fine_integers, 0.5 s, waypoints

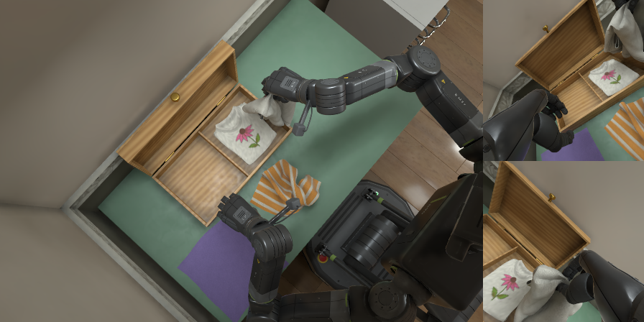R 611 0 1016, 15 2 -99, 97 17 15, 2, tips 13 41 123, 16 59 126, 4 57 127, -12 51 122, -27 51 109. L 471 288 981, 1 0 -100, -100 0 -1, 33, tips 15 -23 124, 21 -70 125, 4 -71 125, -13 -70 121, -28 -73 109. Base. Camera 444 323 2115, 10 -12 -99, -75 -66 0
61087,-1,101641,19589,23185,1678,178,1270,4139,12288,1618,5915,12583,374,5720,12653,-1250,5076,12193,-2732,5142,10921,47082,28845,98145,-22205,22204,-101,3277,1500,-2277,12401,2095,-7038,12512,363,-7069,12489,-1261,-7048,12132,-2774,-7313,10893,0,0,0

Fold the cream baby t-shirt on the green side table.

63074,-3913,101587,19810,22171,2442,0,1905,7343,10588,1922,3719,11694,457,4519,12040,-1225,5019,12129,-2720,5234,10922,47090,28769,98162,-22198,22217,-126,3309,1497,-2287,12402,2108,-7048,12496,386,-7140,12478,-1259,-7053,12129,-2765,-7319,10891,-15,20,2
